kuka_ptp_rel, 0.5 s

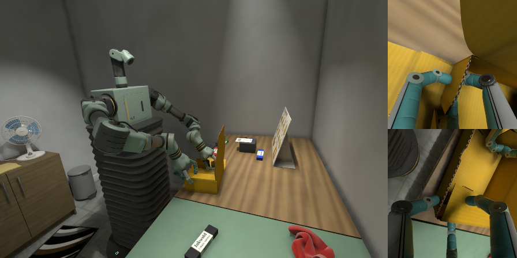R joints 82 35 -113 118 68 -60 109, 451 -72 69, 25 32 -91, 96 4 28, 55, tips 0 -37 144, 30 20 145, -31 16 144. L joints 42 34 -73 110 40 -92 -109, 531 148 17, 63 0 -78, 68 -49 55, 0, tips 0 7 132, 11 -3 131, -5 -1 132. Torso joints 406. Base. Camera 836 -792 561, -41 87 -28, 91 41 -7

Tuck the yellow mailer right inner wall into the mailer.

R: PTP_REL {A1 0.04, A2 -0.01, A3 0.01, A4 0.01, A5 0.05, A6 -0.01, A7 0.00}
R: GRIP(54.1)
R: SET_thumb({thumb_x 0.0, thumb_y 1.0, thumb_z -1.0})
R: SET_index({index_x -0.6, index_y -1.8, index_z -0.5})
R: SET_middle({middle_x -3.1, middle_y 3.8, middle_z 0.4})
L: PTP_REL {A1 0.06, A2 0.07, A3 0.05, A4 0.20, A5 0.18, A6 -0.20, A7 0.06}
L: GRIP(7.9)
L: SET_index({index_x 0.1, index_y 1.0, index_z -0.9})
